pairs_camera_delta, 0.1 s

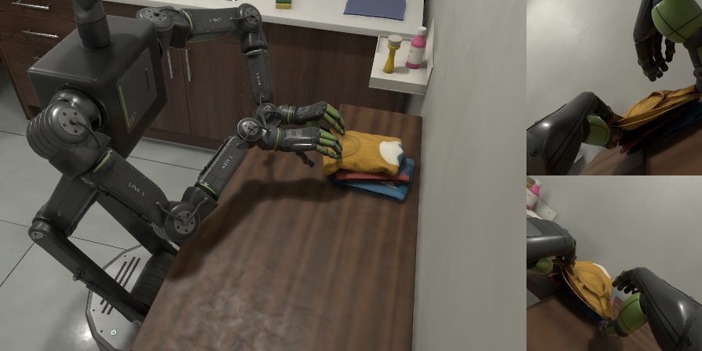R 164 -53 1282, 62 57 54, 79 -44 -44, 70, tips 15 4 124, 21 89 125, 4 89 126, -13 90 121, -27 89 109. L 221 -126 1380, 83 53 14, -45 52 72, 2, tips 15 -36 125, 20 -53 126, 4 -51 127, -12 -47 122, -28 -49 110. Base. Camera 933, 1 -72 -70

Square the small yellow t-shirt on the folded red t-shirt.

R: position x=+2 y=+3 z=+12 rotation rx=-0.1 ry=+2.1 rz=+2.8 grip=-1 thumb thumb_x=+0 thumb_y=+0 thumb_z=+0 index index_x=+0 index_y=+0 index_z=+0 middle middle_x=+0 middle_y=+0 middle_z=+0 ring ring_x=+0 ring_y=+0 ring_z=+0 little little_x=-1 little_y=+3 little_z=-1 | L: position x=+0 y=+0 z=+0 rotation rx=+0.0 ry=+0.0 rz=+0.1 grip=-2 thumb thumb_x=+2 thumb_y=-20 thumb_z=-7 index index_x=+0 index_y=+14 index_z=-6 middle middle_x=+0 middle_y=+6 middle_z=-3 ring ring_x=+0 ring_y=+0 ring_z=+0 little little_x=+0 little_y=+0 little_z=+0 | base forward=+0 left=+0 turn_left=+0.0
